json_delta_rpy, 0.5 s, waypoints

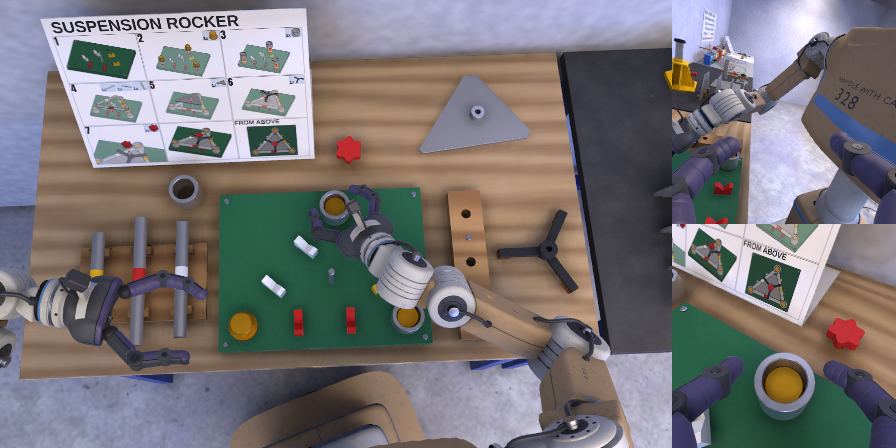R 503 -176 92, 79 15 -59, 19 -98 1, 64, tips 0 -41 146, 0 40 147. L 346 84 334, -49 -87 -7, -83 45 33, 72, tips 0 45 146, 0 -44 147. Base. Camera 175 -52 1159, 26 -10 -96, -36 -93 0

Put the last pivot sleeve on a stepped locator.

{"right": {"position": {"x": -0.2, "y": -0.1, "z": 30.3}, "rotation": {"roll": 0.0, "pitch": 0.3, "yaw": 0.0}, "grip": 0.38, "thumb": {"thumb_x": 0.0, "thumb_y": 7.7, "thumb_z": -1.0}, "index": {"index_x": 0.0, "index_y": -8.3, "index_z": -1.0}}, "left": {"position": {"x": 0.0, "y": 0.1, "z": -0.3}, "rotation": {"roll": 0.0, "pitch": -0.1, "yaw": 0.0}, "grip": 0.58, "thumb": {"thumb_x": 0.0, "thumb_y": 0.8, "thumb_z": -0.7}, "index": {"index_x": 0.0, "index_y": -0.4, "index_z": 0.0}}}
